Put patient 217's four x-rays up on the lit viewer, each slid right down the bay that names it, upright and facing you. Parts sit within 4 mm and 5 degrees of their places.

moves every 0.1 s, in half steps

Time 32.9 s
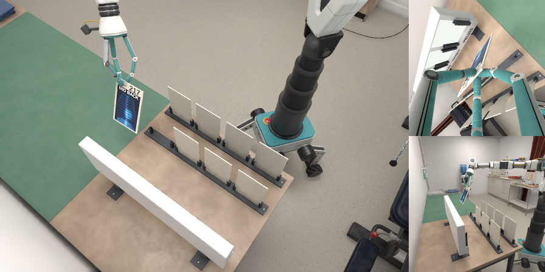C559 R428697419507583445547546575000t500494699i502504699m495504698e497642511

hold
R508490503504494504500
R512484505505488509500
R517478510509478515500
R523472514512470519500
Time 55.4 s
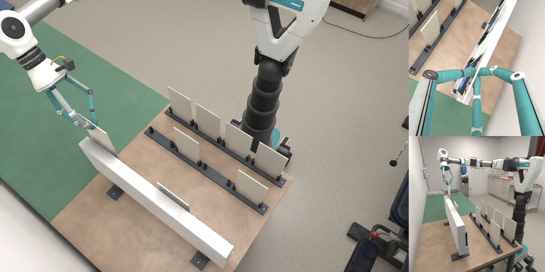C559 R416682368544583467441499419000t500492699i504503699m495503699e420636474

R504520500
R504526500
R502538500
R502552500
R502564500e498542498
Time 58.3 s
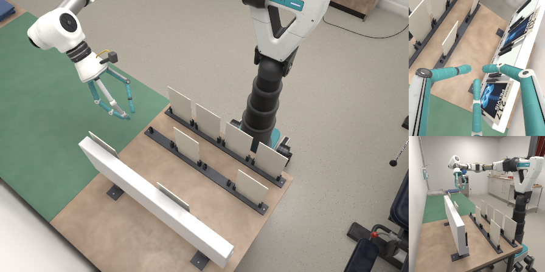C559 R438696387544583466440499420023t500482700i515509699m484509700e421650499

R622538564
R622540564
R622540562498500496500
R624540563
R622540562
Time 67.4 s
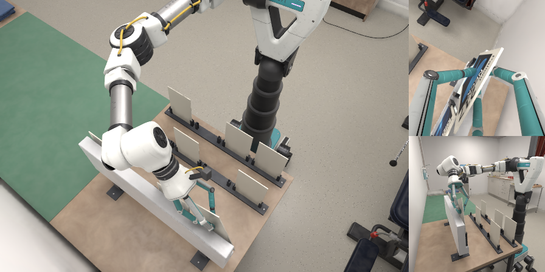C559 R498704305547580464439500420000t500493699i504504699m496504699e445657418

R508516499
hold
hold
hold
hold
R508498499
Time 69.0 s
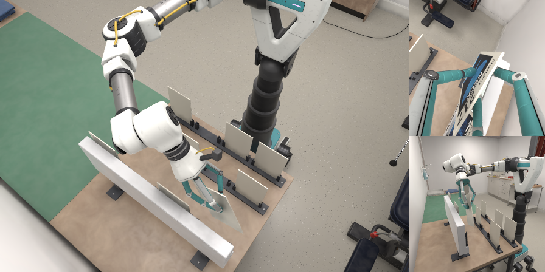C559 R504700317546581464439499421000t500493699i504504699m496504699e440655424

R511544590513498515500e470492539
R499560592516498518500
R493570594518500520500
R488576595520500522500
R490578596522500524500
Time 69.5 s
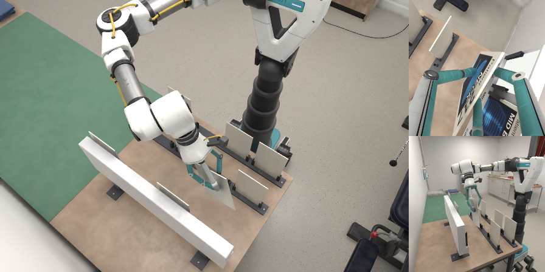C559 R502714337535590474440500420000t500493699i504504699m496504699e434654432

R491576594522498524500
R491576594520498522500
R495572588518500520500
R502566583516500518500
R513554572
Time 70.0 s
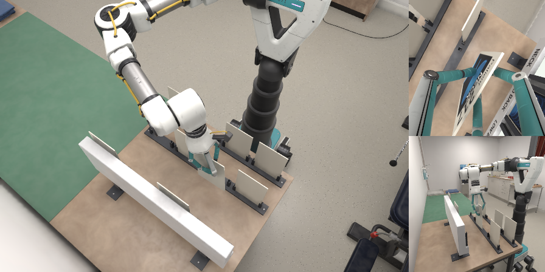C559 R500729355522597486440502420000t500493699i504504699m496504699e432655436

R520546562507500509500
R529540555
R533536550
R534532544e497510510
R530526537
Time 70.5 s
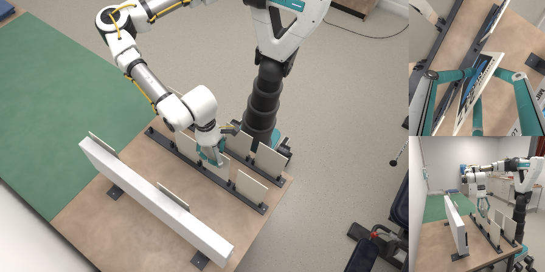C559 R505738366519597488440502420000t500493699i504504699m496504699e431657438

R521516526
hold
hold
hold
hold
R504500500504500502500
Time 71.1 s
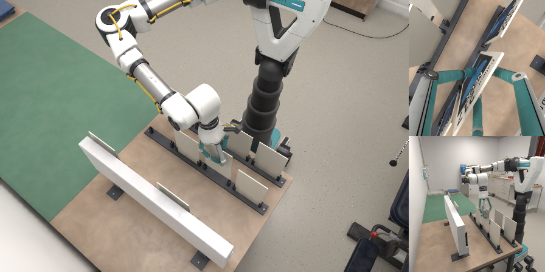C559 R507739368519597488440502420000t500493699i504504699m496504699e431658439

R504502498504500504500
R504508498504500504500
R502512498
R502516500
R502518500
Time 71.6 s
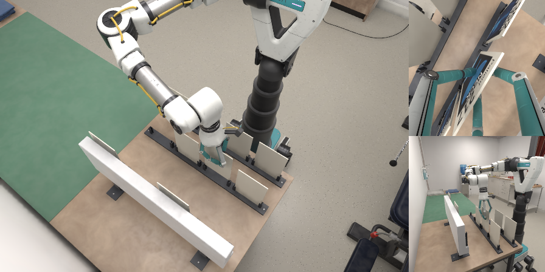C559 R507741368517598490440503420000t500493699i504504699m496504699e432658437

R502518500
R502518500
R502522500
R504526502
R504532500
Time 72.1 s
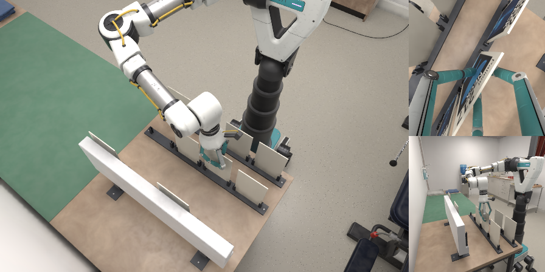C559 R507746368517598490440503420000t500493699i504504699m496504699e433661437

R504534500
R502530500
R502522502
R502512502
hold
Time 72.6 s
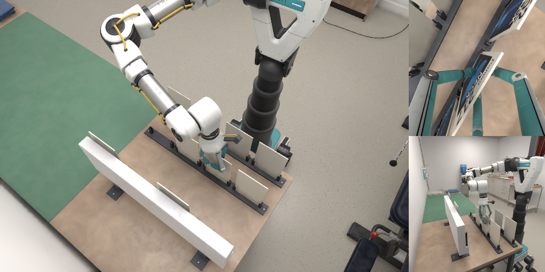C559 R507752368517598490440503420000t500493699i504504699m496504699e433664437

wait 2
Rt500508497i491493496m509493496
R504498500t500503499i497498499m503498499
Rt500499500i501500500m499500500
Rt500499500i501501500m499501500
Rt500498500i501501500m498501500
Rt500498500i502501500m498501500
Rt500495500i505502500m495502500
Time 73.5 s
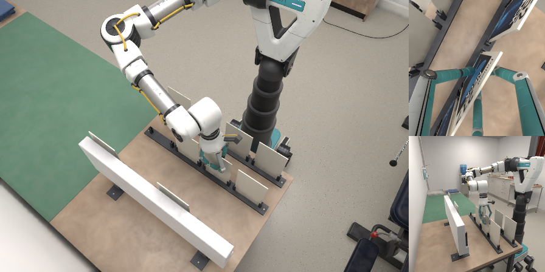C559 R507752368517598490440503420007t500489699i507506699m493506699e433664437

Rt500493500i508503500m492503500
Rt500494500i507503500m493503500
hold
Rm498500500
Rt500499500i501500500
hold
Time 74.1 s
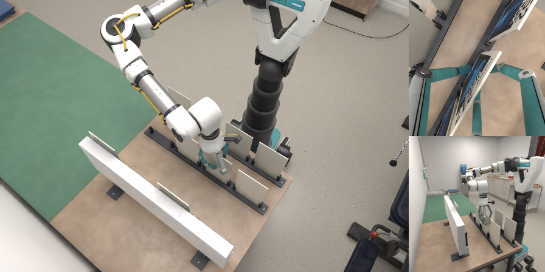C559 R507752368517598490440503420023t500482699i515509699m485509699e433664437

R500492502496500496500
R498482504491500489500
R493470507484500482500
R489462511478500476500
R487456513475500471500
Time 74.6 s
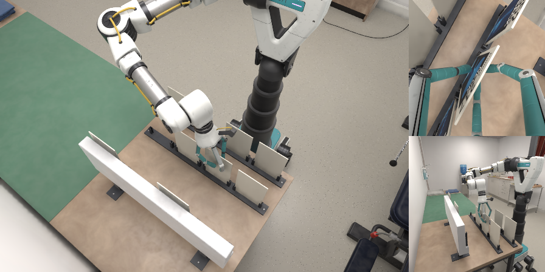C559 R506747369527594481440501420023t500482699i515509699m485509699e429664445

R487454513475500469500
R487452511475500469500
R489454511475500469500
R491460507479502474500
R493470507482502480500
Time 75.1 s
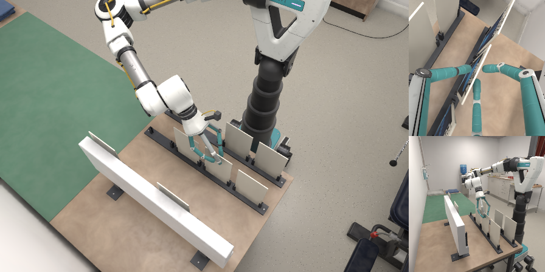C559 R505739370544584467440500420023t500482699i515509699m485509699e424667466

hold
R500490502495500493500
hold
hold
hold
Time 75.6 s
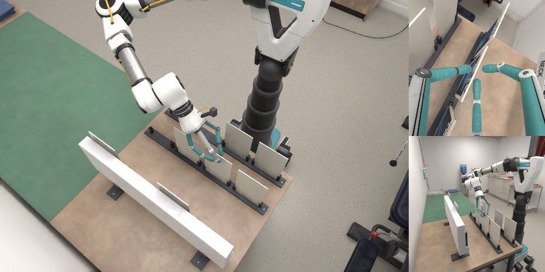C559 R504736370548579463440500420023t500482699i515509699m485509699e423667471

hold
Rt500504500i496497500m504498500
hold
R504498502t500504500m504498500
Rt500504500i496498500m504498500
Rt500504500i496498500m504498500
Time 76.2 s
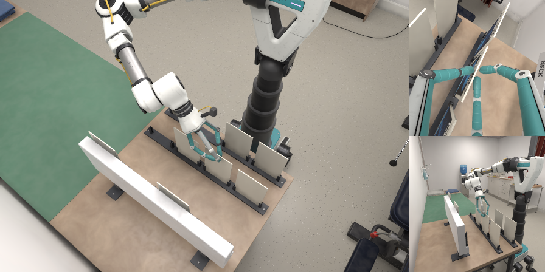C559 R504736370548579463440500420011t500488699i510506699m490506699e423667471

Rt500504500i496498500m504498500
Rt500504500i496498500m504497500
Rt500505500i496498500m504497500
Rt500499500i496497500m504497500
Rt500502499i498498499m503498499
Rt500507497i493495496m507495496
Rt500512496i488493494m512493494
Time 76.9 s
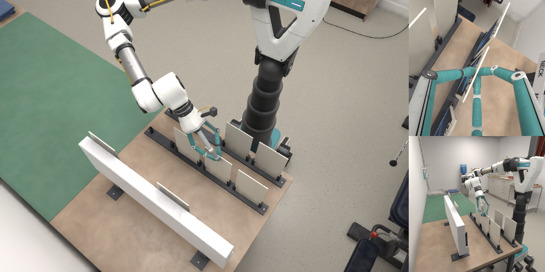C559 R504736370548579463440500420001t500491699i505503699m495503699e423667471

Rt500512496i487492494m513492494
Rm513492494
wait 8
R504482500
R504462500
R504438500
R502418500e492462503
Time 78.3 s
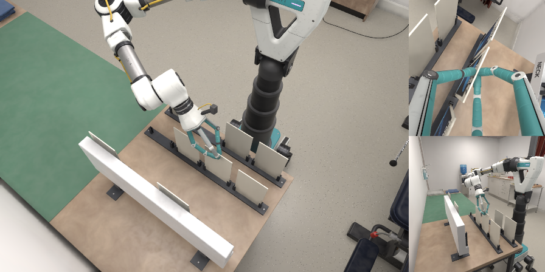C559 R505733370548579463440500420000t500492699i504503699m496503699e423666471

R501398492e490454497
R498384480e494448483
R494384457
R490388437
R494398419
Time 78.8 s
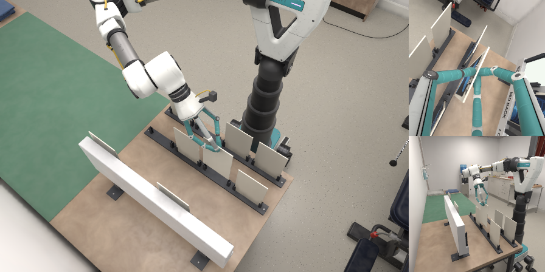C559 R503712366548579463440500420000t500492699i504503699m496503699e422656466

R499406405
R510414399
R521420394
R527426392
R529428390
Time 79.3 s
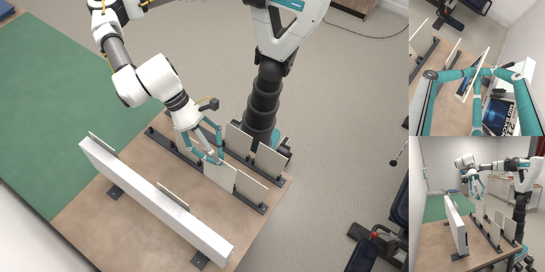C559 R504693344549580464440500420000t500492699i504503699m496503699e427650446

R529428390
R527430390
R515440391e555466411
R499452391e554470421
R476472399
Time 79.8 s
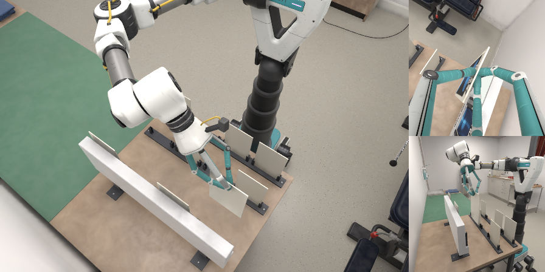C559 R507680321549580464440500420000t500492699i504503699m496503699e437643426

R461488410
R457498427
R465498446
R479500470
hold
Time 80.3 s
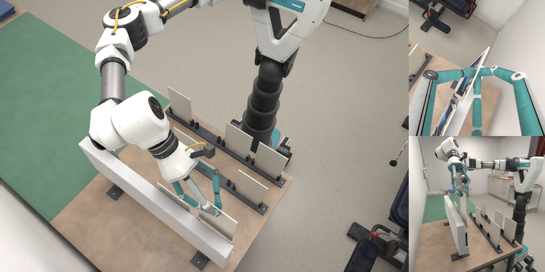C559 R500679307549579464440500420000t500492699i504503699m496503699e444642418

hold
hold
hold
R502504498
R500510498
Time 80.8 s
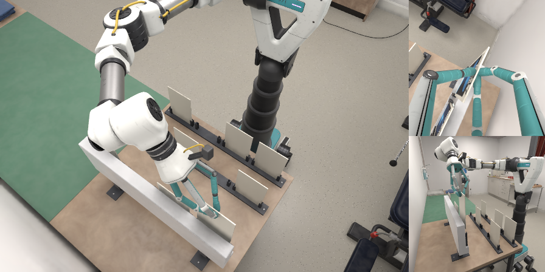C559 R499680306548579463440500420000t500492699i504503699m496503699e445642417

R498516496502500500500
R498516496
R500512498502498498500
hold
hold
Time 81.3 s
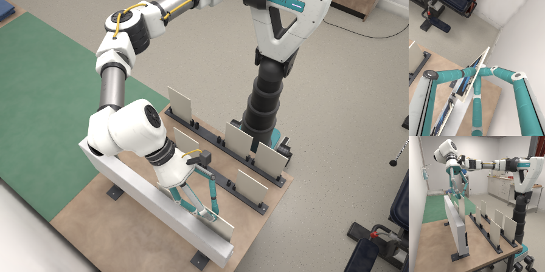C559 R498683305549579464440501420000t500492699i504503699m496503699e445644417

hold
hold
R506500501
R506504501
R506508501
R504512500
